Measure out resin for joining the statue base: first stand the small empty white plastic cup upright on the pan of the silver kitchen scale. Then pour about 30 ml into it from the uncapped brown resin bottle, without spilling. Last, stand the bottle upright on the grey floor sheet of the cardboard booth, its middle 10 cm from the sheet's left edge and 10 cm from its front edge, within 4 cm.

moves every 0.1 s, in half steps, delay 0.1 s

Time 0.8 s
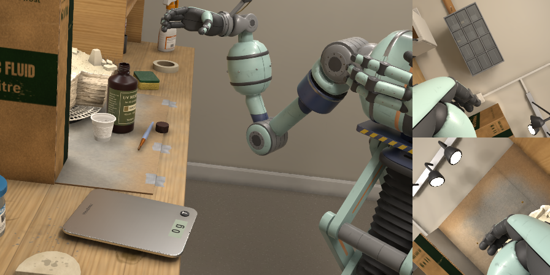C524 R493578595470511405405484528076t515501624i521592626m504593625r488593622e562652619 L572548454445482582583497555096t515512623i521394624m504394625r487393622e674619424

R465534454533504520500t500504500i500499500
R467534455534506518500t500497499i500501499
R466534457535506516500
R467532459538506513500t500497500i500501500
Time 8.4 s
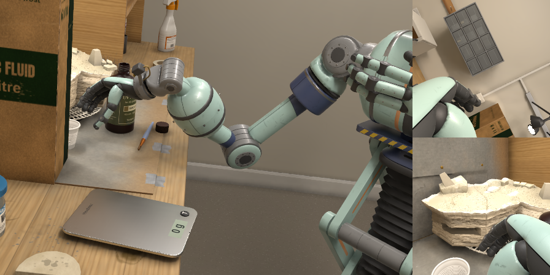C524 R446627560441576475446486583073t515502624i521591626m504591625r488591622e541648588 L572548454445482582583497555096t515512623i521394624m504394625r487393622e674619424

R499500504473518512500
R499498504475514511500
R499498504483510507500
R501498503490506503500
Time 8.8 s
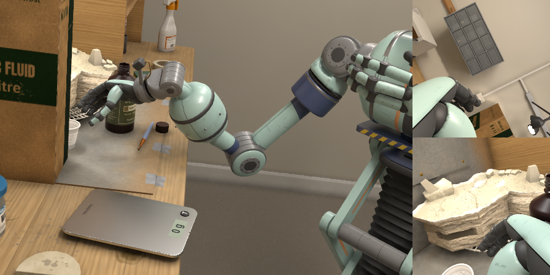C524 R445627560432566468457498590073t515502624i521591626m504591625r488591622e544651584 L572548454445482582583497555096t515512623i521394624m504394625r487393622e674619424

hold
hold
hold
R487514496i500501500m500501500
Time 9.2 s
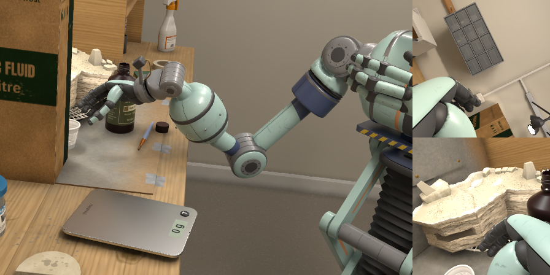C524 R445627560431564468458500591073t515502624i521591626m504591625r488591622e545651583 L572548454445482582583497555096t515512623i521394624m504394625r487393622e674619424

R472528488
R461536483
R461536483
R467530485
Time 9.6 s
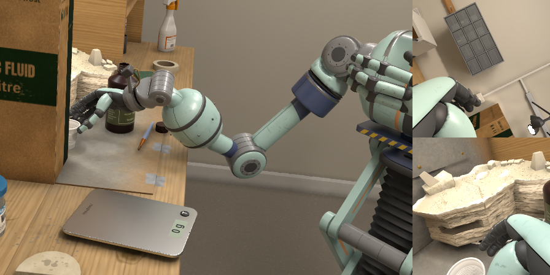C524 R438633557431565468458500591074t515502624i521591626m504591625r488591622e544651581 L572548454445482582583497555096t515512623i521394624m504394625r487393622e674619424

R476522490
R489512496499500502500
hold
hold
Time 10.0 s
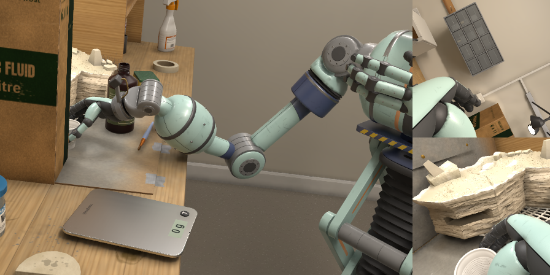C524 R434637555430564468458500591074t515502624i521591626m504591625r488591622e543650579 L572548454445482582583497555096t515512623i521394624m504394625r487393622e674619424

Rt500501500i500499500m500498500r500498500
R501498503t500505500i500496500m500495500r500495500
hold
Rt500505500i500496500m500495500r500495500
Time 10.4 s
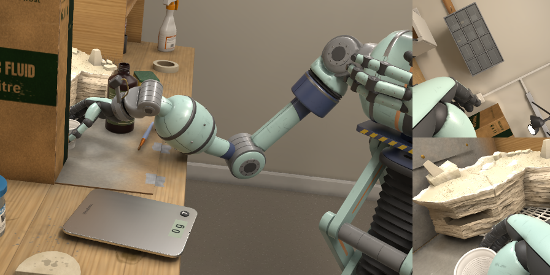C524 R434637555430564468458500591069t515505624i521589626m504588625r488588622e543650579 L572548454445482582583497555096t515512623i521394624m504394625r487393622e674619424

Rt500504500i500496500m500495500r500495500
Rt500504500i500496500m500495500r500495500
Rt500504500i500496500m500495500r500495500
Rt500504500i500496500m500495500r500495500
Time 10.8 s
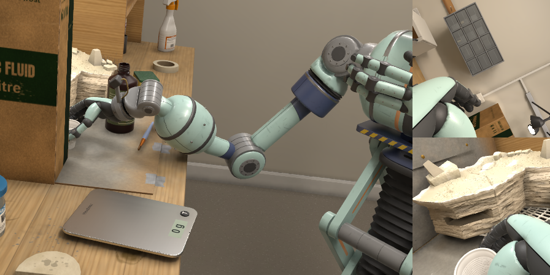C524 R434637555430564468458500591059t515510624i521584626m504582625r488582622e543650579 L572548454445482582583497555096t515512623i521394624m504394625r487393622e674619424

Rt500504500i500495500m500495500r500495500
Rt500504500i500495500m500495500r500495500
Rt500504500i500495500m500495500r500495500
Rt500504500i500495500m500495500r500495500
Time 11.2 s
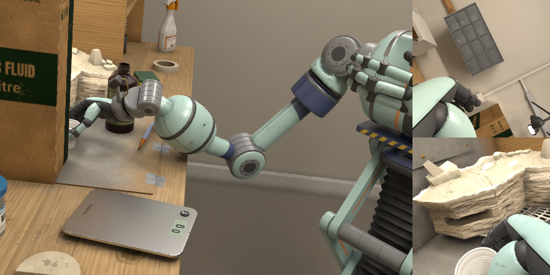C524 R434637555430564468458500591048t515514624i521578626m504576625r488576622e543650579 L572548454445482582583497555096t515512623i521394624m504394625r487393622e674619424

Rt500499500i500495500m500500499r500495500
Ri500494500m500501500r500495500
Rt500504500i500498500m500498500r500497500
Rt500507499m500497500
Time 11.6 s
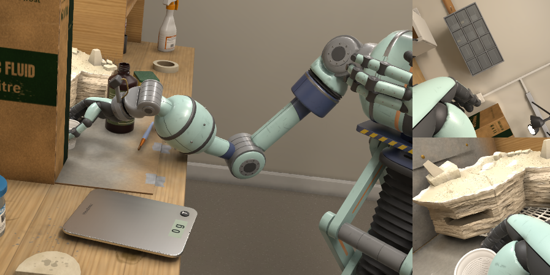C524 R434637555430564468458500591047t515512625i521574626m504576625r488570622e543650579 L572548454445482582583497555096t515512623i521394624m504394625r487393622e674619424

R503496503t500508499e489492496
R505484504i500498499m500497499r500499500
R507470504i500497499
R507462504t500505500
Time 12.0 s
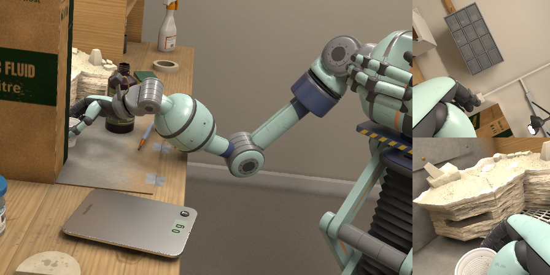C524 R434635555430564468458500591044t515515624i521575625m504574625r488569622e542650580 L572548454445482582583497555096t515512623i521394624m504394625r487393622e674619424

R509460505
R507474504
hold
hold
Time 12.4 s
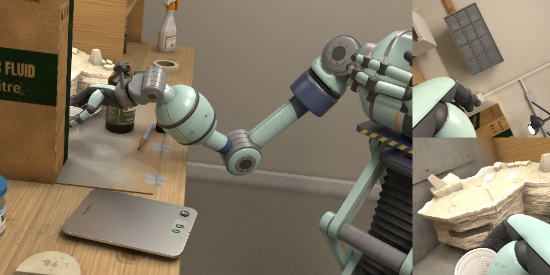C524 R435629555430564468458500591044t515515624i521574625m504574625r488569622e540648579 L572548454445482582583497555096t515512623i521394624m504394625r487393622e674619424

hold
R518484508
R537470510500496500500
R559466493500486500500e509506505
R574470468500476500500e516512503
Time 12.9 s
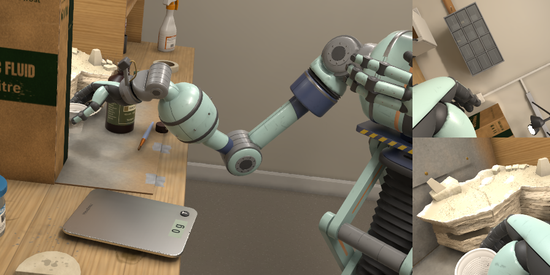C524 R438626556430564467457500591044t515515624i521574625m504574625r488569622e541649580 L572548454445482582583497555096t515512623i521394624m504394625r487393622e674619424

R580474445500468500500e518512496
R576480431500464500500e516512489
R567486421500462500500e512508483
R559492414498462499500e508506477
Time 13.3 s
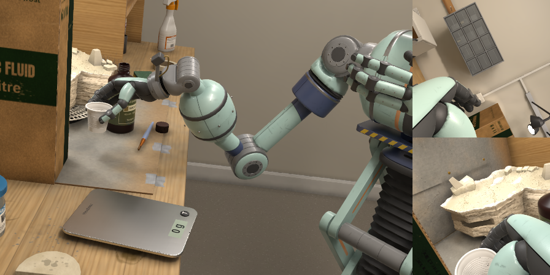C524 R454621545439564454439499580044t515515624i521574625m504574625r488569622e546652581 L572548454445482582583497555096t515512623i521394624m504394625r487393622e674619424

R552494410498462499500e503502472
R547498406500462500500e501500471
R541500404500462500500e500496468
R536504400498460499500e496494467
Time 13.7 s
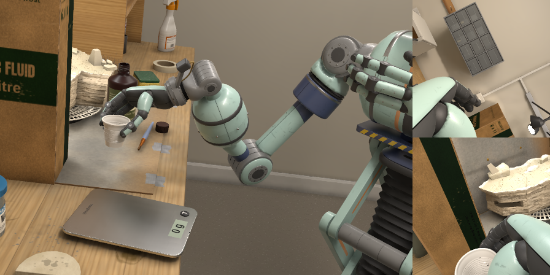C524 R466620525454564439420499560044t515515624i521574625m504574625r488569622e548654578 L572548454445482582583497555096t515512623i521394624m504394625r487393622e674619424

R531508401498460499500
R528510400500462500500
R526510397500462500500
R526514399498464499500
